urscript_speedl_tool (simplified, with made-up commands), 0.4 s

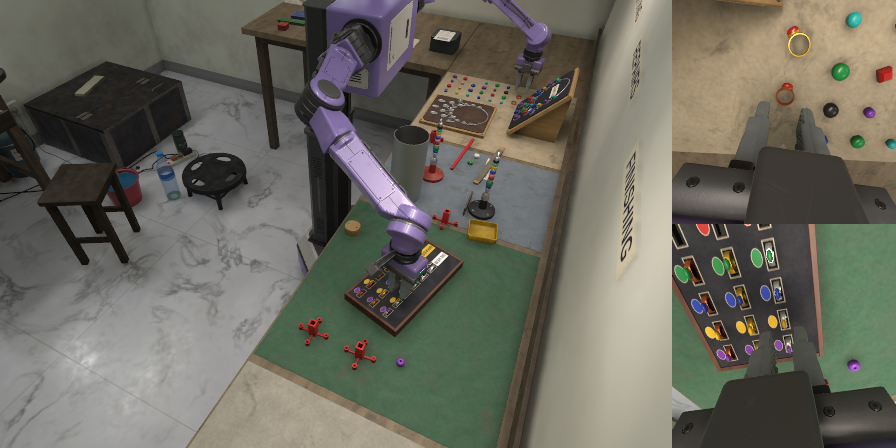R 143 847 636, 0 100 0, 73 0 -69, 20. L 749 887 1674, 0 100 0, -83 0 55, 30. Base. Camera 930, -1 70 71, 100 1 0

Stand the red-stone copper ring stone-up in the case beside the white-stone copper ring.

right: speedl(in_tool([0.000, 0.000, 0.000, 0.00, 0.00, 0.00]), a=5)
right: rq_move(200)
left: speedl(in_tool([-0.006, -0.003, 0.052, 0.00, 0.00, 0.07]), a=5)
left: rq_move(177)
set_base([0.000, 0.000, 0.000])
